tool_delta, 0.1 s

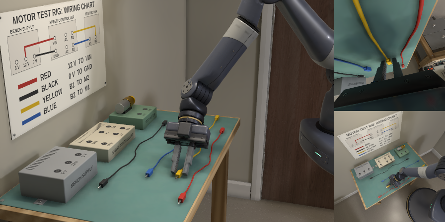R 30 509 1033, -22 71 -67, 95 0 -31, 20. Base. Camera 524, 0 32 95, 100 1 0

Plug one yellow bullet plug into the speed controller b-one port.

R500500500500500500481 B500500500
